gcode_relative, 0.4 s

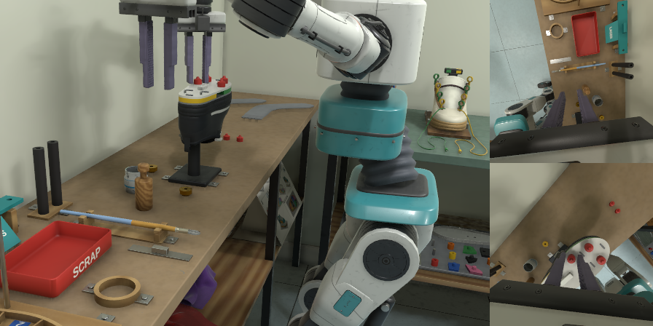R 465 -29 235, 0 0 -100, -80 -60 0, 30. L 396 363 296, 0 0 -100, 100 0 0, 30. Base. Camera -19 1282 485, 24 -91 -32, -96 -27 4

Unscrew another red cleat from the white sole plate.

T1 G91 G1 X-0.2 Y-0.6 Z-0.2 A0.1 B-0.1 C-20.2 S29.6
